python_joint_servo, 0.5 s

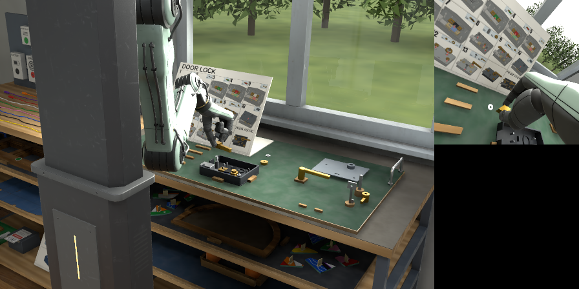R joints -25 8 104 -26 -82 39, 600 155 84, 4 -3 -100, 95 -30 5, 2, tips 19 42 148, 21 72 150, 8 54 75, -13 52 67. Torso joints 748. Base. Camera -800 -758 735, 78 51 -37, 55 -83 1
arm.servo_j([-0.434, 0.148, 1.808, -0.459, -1.430, 0.674])
arm.gripper.move(0.002)
arm.move_thumb(0.019, 0.042, 0.148)
arm.move_index(0.021, 0.072, 0.150)
arm.move_middle(0.008, 0.054, 0.075)
arm.move_ring(-0.013, 0.052, 0.067)
torso.move(0.748)
base.move(0.000, 0.000, 0.000)

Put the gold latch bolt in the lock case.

arm.servo_j([-0.427, 0.019, 1.883, -0.334, -1.290, 0.474])
arm.gripper.move(0.000)
arm.move_thumb(0.024, 0.076, 0.133)
arm.move_index(0.028, 0.038, 0.133)
arm.move_middle(0.008, 0.055, 0.075)
arm.move_ring(-0.013, 0.052, 0.068)
